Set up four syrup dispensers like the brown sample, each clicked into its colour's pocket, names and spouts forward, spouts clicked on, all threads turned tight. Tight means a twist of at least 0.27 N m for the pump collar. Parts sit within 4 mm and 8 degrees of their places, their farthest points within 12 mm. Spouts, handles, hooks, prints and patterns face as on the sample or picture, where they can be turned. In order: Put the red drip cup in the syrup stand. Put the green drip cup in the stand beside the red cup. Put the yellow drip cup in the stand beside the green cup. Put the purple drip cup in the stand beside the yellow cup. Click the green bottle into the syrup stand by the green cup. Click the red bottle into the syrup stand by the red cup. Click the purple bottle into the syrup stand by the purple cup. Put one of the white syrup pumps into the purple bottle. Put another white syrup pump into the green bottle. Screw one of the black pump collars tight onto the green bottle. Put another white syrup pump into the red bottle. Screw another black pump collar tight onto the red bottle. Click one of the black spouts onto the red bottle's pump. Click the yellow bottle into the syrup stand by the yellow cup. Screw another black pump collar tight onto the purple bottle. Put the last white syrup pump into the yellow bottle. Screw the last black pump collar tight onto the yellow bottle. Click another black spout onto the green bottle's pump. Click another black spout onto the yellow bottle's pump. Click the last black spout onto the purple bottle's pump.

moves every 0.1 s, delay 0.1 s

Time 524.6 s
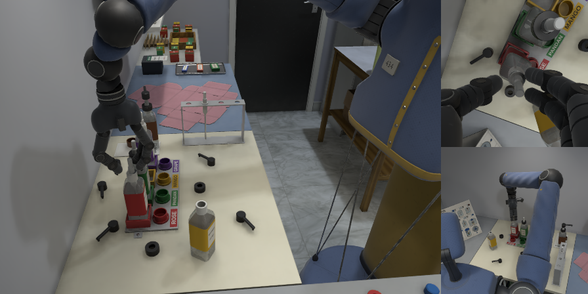C534 R444622418504600502588496547038t500469677i515528678m485530678e502500504

R507460489500494500500
R516472472500488500500e512484475
R525495455500481501500e510494462
R525527454500477501500e502511461
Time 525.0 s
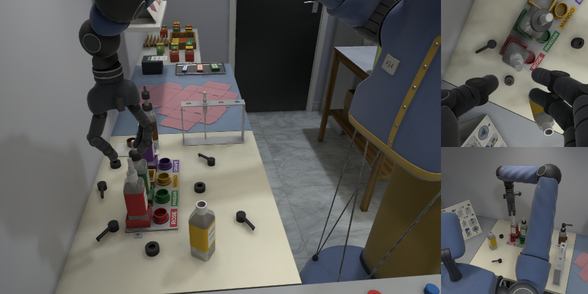C534 R448610410504600502581496558042t500467677i515532678m485532678e507493495

R520550464499475501500
R514563477499474500500e486540480
R511567483499473501500e484546483
R509566485499476501500
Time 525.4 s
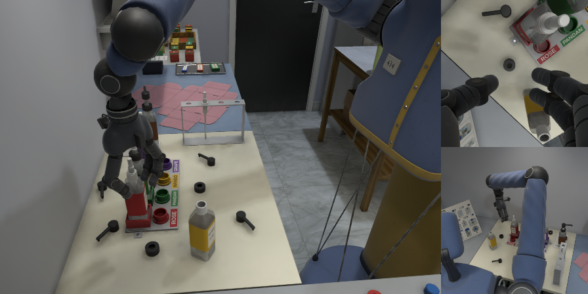C534 R455632396502600502555497584042t500467677i515532678m485532678e503506485

R510563486499479501500e487547486
R508550490499485501500e488544492
R504536495499491501500
R501518499
